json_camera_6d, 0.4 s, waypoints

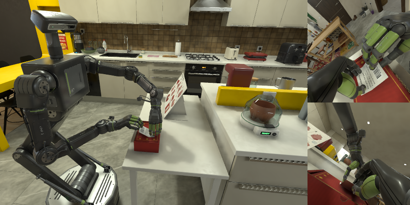R -80 139 964, 88 43 20, 48 -80 -37, 21, tips 15 26 124, 21 62 125, 4 62 125, -12 63 121, -27 65 109. L -10 171 968, -3 90 44, 5 -43 90, 33, tips 15 -22 124, 21 -71 125, 4 -70 125, -13 -72 122, -27 -74 109. Base. Camera 1394, 2 -90 -43
{"right": {"position": [-0.080, 0.139, 0.964], "rotation": [0.002, -0.421, 0.907, 0.477, -0.797, -0.370], "gripper": 0.021, "thumb": [0.015, 0.026, 0.124], "index": [0.021, 0.062, 0.125], "middle": [0.004, 0.062, 0.125], "ring": [-0.012, 0.063, 0.121], "little": [-0.027, 0.065, 0.109]}, "left": {"position": [-0.010, 0.171, 0.968], "rotation": [-0.998, -0.052, 0.031, 0.051, -0.434, 0.899], "gripper": 0.033, "thumb": [0.015, -0.022, 0.124], "index": [0.021, -0.071, 0.125], "middle": [0.004, -0.070, 0.125], "ring": [-0.013, -0.072, 0.122], "little": [-0.027, -0.074, 0.109]}, "base": [0.000, 0.000, 0.000]}

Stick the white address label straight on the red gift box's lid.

{"right": {"position": [-0.085, 0.138, 0.963], "rotation": [0.001, -0.422, 0.906, 0.528, -0.770, -0.359], "gripper": 0.017, "thumb": [0.015, 0.030, 0.123], "index": [0.021, 0.063, 0.125], "middle": [0.004, 0.062, 0.125], "ring": [-0.012, 0.063, 0.121], "little": [-0.027, 0.065, 0.109]}, "left": {"position": [-0.011, 0.180, 0.975], "rotation": [-0.998, -0.059, 0.027, 0.051, -0.451, 0.891], "gripper": 0.042, "thumb": [0.014, -0.022, 0.124], "index": [0.021, -0.077, 0.126], "middle": [0.004, -0.080, 0.129], "ring": [-0.013, -0.072, 0.122], "little": [-0.027, -0.074, 0.109]}, "base": [0.000, 0.000, 0.000]}
